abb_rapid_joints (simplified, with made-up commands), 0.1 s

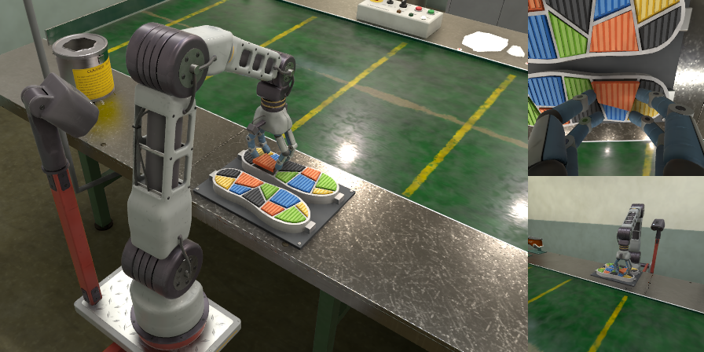R joints -4 5 116 0 59 -86, 739 30 58, 0 0 -100, 0 100 0, 54, tips 18 -35 146, 18 35 147, -18 27 146, -18 -27 146. Torso joints 205. Camera -170 -614 879, 63 46 -62, 60 -80 2
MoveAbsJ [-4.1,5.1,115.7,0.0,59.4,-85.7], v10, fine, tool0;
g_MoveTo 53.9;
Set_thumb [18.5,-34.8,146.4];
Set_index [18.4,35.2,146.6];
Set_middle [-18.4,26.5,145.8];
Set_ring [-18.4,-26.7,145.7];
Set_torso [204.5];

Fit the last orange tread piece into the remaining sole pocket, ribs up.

MoveAbsJ [-4.0,5.3,115.9,0.1,59.0,-86.4], v40, fine, tool0;
g_MoveTo 38.7;
Set_thumb [18.5,-28.6,145.4];
Set_index [18.4,26.9,145.5];
Set_middle [-18.4,27.1,145.6];
Set_ring [-18.4,-26.5,145.7];
